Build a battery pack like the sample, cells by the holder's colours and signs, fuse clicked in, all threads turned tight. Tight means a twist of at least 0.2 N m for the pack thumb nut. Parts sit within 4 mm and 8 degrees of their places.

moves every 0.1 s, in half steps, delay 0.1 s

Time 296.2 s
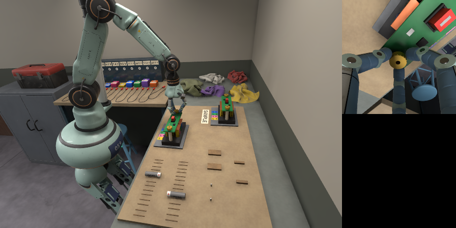C529 R497618469500600500400500505023t500480646i517510646m483510647e436494458

Rt500502499i498498499m504497498
Rt500505498i495497497m508495496
Rt500507497i494496496m510494495
Rt500507497i493496496
hold
R500500500500508500500
R500500500500550500500
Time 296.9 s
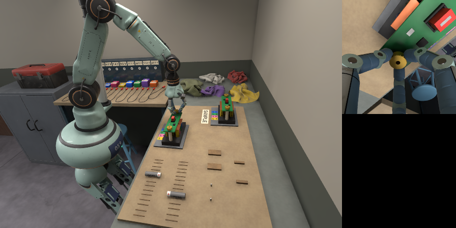C529 R497618469500600500400500505019t500481646i514508646m485509646e436494458

R500500500501594502500
R500500500501616502500
R500500500500620500500t500508497i492496496m510492495
R500500500500618500500t500509496i491495495m511491494
R500500500502618499500i490495495m512491494
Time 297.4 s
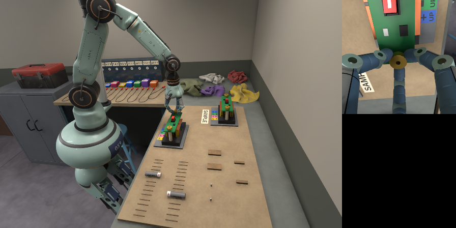C529 R497619469500600500452500588019t500482646i514509645m485509646e436494458

R502500499503622501500
R502498499501620502500
R499500498501620502500i491494495
R499500498500618500500
R499498498500618500500
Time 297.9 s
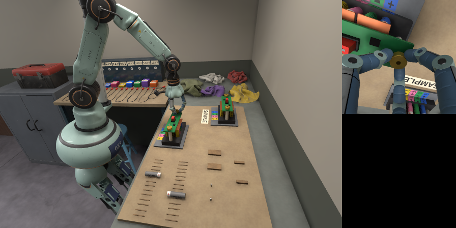C529 R497619469500600500559500581018t500482646i514509646m485510646e436494458

R499500498501620502500
R499500498503618501500
R499500498502620499500
R499500498500620500500i489494495m511490494
R499498498501618502500
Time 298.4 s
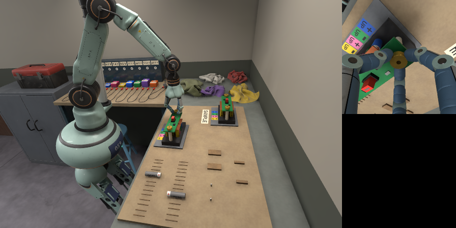C529 R497619469501600500600499493018t500482646i515508646m486510646e436494458

R499500498503620501500
R497500499502618499500
R497500499500618500500
R498500501501620502500
R498500501501620502500i489495494m509490493
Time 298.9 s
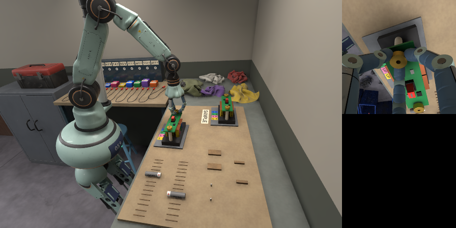C529 R497619469500600500537500407018t500482646i515508646m486509646e436494458

R498500501500620500500
R498500501500620500500
R498500501502618499500t500507497i492497496m508493496
R500500500502620499500t500502499i497499499m503498499
R500498500500604500500t500499500i501500500m499501500
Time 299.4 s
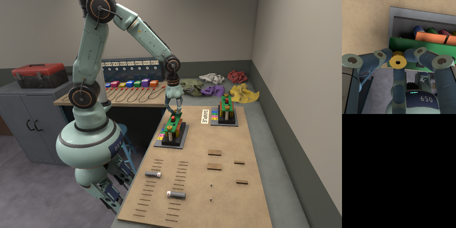C529 R497619469500600500433500426019t500481646i514508646m485509646e436494458

R500500500500520500500t500497500i503501500m498502500
R500500500500430500500t500496500i504502500m497502500
R500500500500390500500t500497500
R500500500500382500500t500499500
R502500499499380498500i502501500m498501500
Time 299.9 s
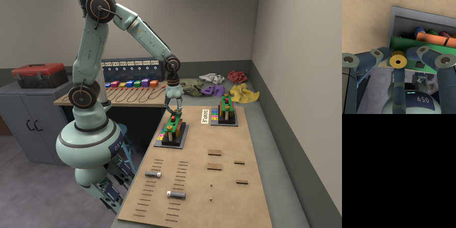C529 R497619469500600500455500411027t500477646i518510646m482511647e436494458

R502500499499380498500i502501500m498501500
R500500500497380499500t500499500i502501501
R500500500498380501500i501501501
R501500502500382500500m499500500
R503500501500380500500
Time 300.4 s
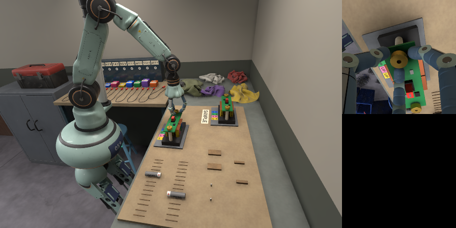C529 R497619469500600500561500421031t500476646i521512647m480512647e436494458

R500500500500380500500
R500500500500380500500
R500500500499380498500
R500500500499382498500
R501500502497380499500
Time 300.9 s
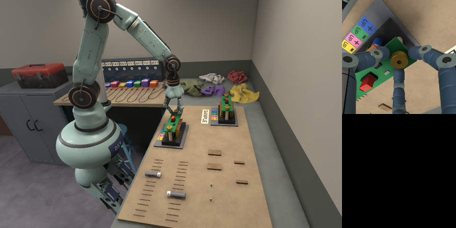C529 R497619469500600500598500520031t500476646i521512647m479512647e436494458

R501500502498380501500
R498500501500380500500
R498500501500382500500
R500500500499382498500
R500500500499380498500
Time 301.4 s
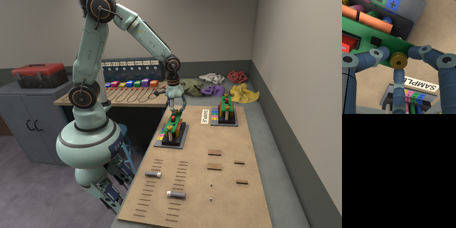C529 R497619469500600500524500597031t500476646i521512647m479512647e436494458

R500500500497382499500
R500500500498380501500
R498500501500380500500
R499500498499380498500t500504501i495497500m504497500
R499500498499380498500
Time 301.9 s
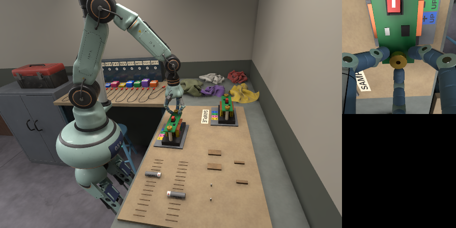C529 R497619469500600500417500555030t500477646i520511647m480512647e436494458

R500500500500388500500t500505500i495497500m504497500
R500500500500432500500t500506500i495498500m505498500
R500500500500476500500t500503499i497498499m503499499
Rt500506497i493495496m507496496
Rt500509495i489492493m511494494
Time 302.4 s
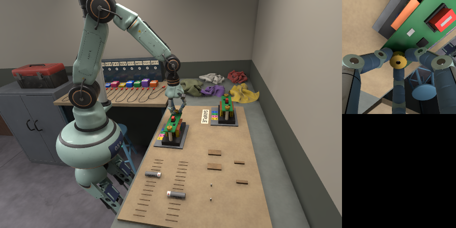C529 R497619469500600500400500504020t500481647i515509647m484509647e436494458

R500500500500510500500t500507497i492494495m508496496
R500498500500550500500
R500498500500594500500
R501500502500614500500t500507497m507495496
R500500500500620500500t500508496i491494495m508494495
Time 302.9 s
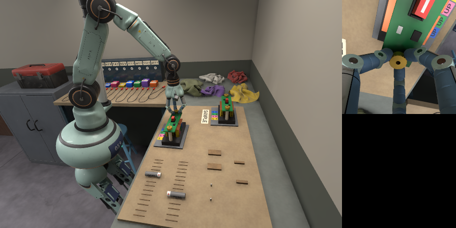C529 R497619469500600500413500550019t500482646i515508646m485509646e436494458

R500498500501620502500t500509496i489493494m509493495
R500498500501618502500t500509496i488493494m510492495
R500498500500618500500
R500498500500620500500
R502498499502620499500
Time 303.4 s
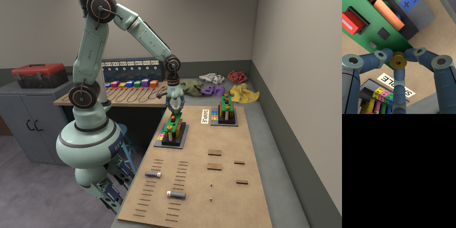C529 R497619469500600500507500600018t500482646i514508646m485509646e436494459

R501500497502620499500
R499498498501620502500
R499498498501620502500
R499500498500618500500
R499498498502618499500
